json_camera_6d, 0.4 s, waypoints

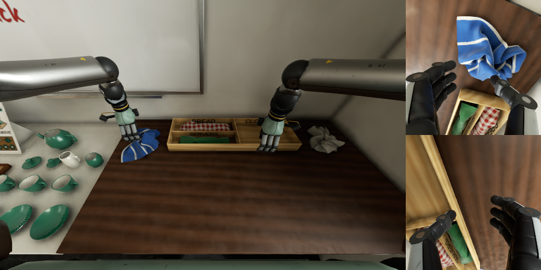R 270 34 607, -1 70 72, -16 71 -69, 60, tips 0 -40 145, 23 38 146, 0 38 147, -23 37 147. L -336 -10 666, 0 69 72, -25 -70 67, 59, tips 0 39 145, 23 -38 146, 0 -38 147, -23 -38 146. Base. Head 0 46. Camera 615, 0 -69 -72
{"right": {"position": [0.270, 0.034, 0.607], "rotation": [0.988, 0.119, -0.101, -0.155, 0.709, -0.688], "gripper": 0.060, "thumb": [0.000, -0.040, 0.145], "index": [0.023, 0.038, 0.146], "middle": [0.000, 0.038, 0.147], "ring": [-0.023, 0.037, 0.147]}, "left": {"position": [-0.336, -0.010, 0.666], "rotation": [-0.968, 0.179, -0.174, -0.250, -0.698, 0.672], "gripper": 0.059, "thumb": [0.000, 0.039, 0.145], "index": [0.023, -0.038, 0.146], "middle": [0.000, -0.038, 0.147], "ring": [-0.023, -0.038, 0.146]}, "base": [0.000, 0.000, 0.000], "head": [0.000, 0.799]}

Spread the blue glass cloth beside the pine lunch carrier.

{"right": {"position": [0.271, 0.034, 0.608], "rotation": [0.988, 0.119, -0.100, -0.155, 0.709, -0.688], "gripper": 0.060, "thumb": [0.000, -0.041, 0.145], "index": [0.023, 0.038, 0.146], "middle": [0.000, 0.038, 0.147], "ring": [-0.023, 0.037, 0.147]}, "left": {"position": [-0.357, 0.015, 0.678], "rotation": [-0.968, 0.180, -0.173, -0.250, -0.697, 0.672], "gripper": 0.052, "thumb": [0.000, 0.035, 0.145], "index": [0.023, -0.036, 0.146], "middle": [0.000, -0.036, 0.147], "ring": [-0.023, -0.036, 0.146]}, "base": [0.000, 0.000, 0.000], "head": [0.000, 0.799]}
